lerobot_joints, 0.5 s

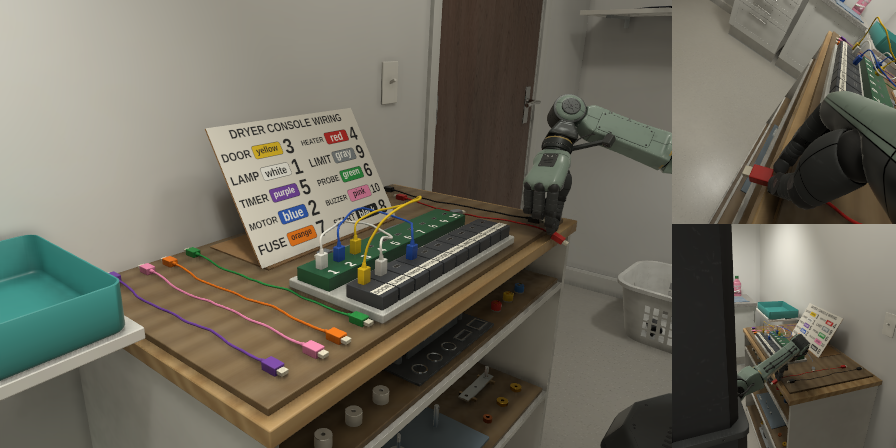R joints 70 15 94 37 -98 -59, 363 -408 878, 0 9 -100, 100 0 0, 0, tips 19 45 149, 22 67 150, 8 52 89, -13 48 79. Torso joints 697. Base. Camera 1537 -23 1267, -72 -62 -32, -65 76 0
{"j1.pos": 70.4, "j2.pos": 14.9, "j3.pos": 94.3, "j4.pos": 36.7, "j5.pos": -97.7, "j6.pos": -59.5, "grip.pos": 0, "thumb_x.pos": 19.5, "thumb_y.pos": 45.0, "thumb_z.pos": 149.2, "index_x.pos": 21.7, "index_y.pos": 67.2, "index_z.pos": 150.5, "middle_x.pos": 8.3, "middle_y.pos": 52.4, "middle_z.pos": 89.2, "ring_x.pos": -13.4, "ring_y.pos": 48.4, "ring_z.pos": 79.2, "t1.pos": 697.0, "forward.pos": 0.0, "left.pos": 0.0, "turn_left.pos": 0.0}

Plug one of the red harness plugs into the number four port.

{"j1.pos": 70.0, "j2.pos": 13.6, "j3.pos": 95.3, "j4.pos": 36.7, "j5.pos": -97.5, "j6.pos": -59.3, "grip.pos": 0, "thumb_x.pos": 19.5, "thumb_y.pos": 45.0, "thumb_z.pos": 149.3, "index_x.pos": 21.6, "index_y.pos": 67.2, "index_z.pos": 150.5, "middle_x.pos": 8.2, "middle_y.pos": 52.4, "middle_z.pos": 89.0, "ring_x.pos": -13.5, "ring_y.pos": 48.9, "ring_z.pos": 79.0, "t1.pos": 697.0, "forward.pos": 0.0, "left.pos": 0.0, "turn_left.pos": 0.0}
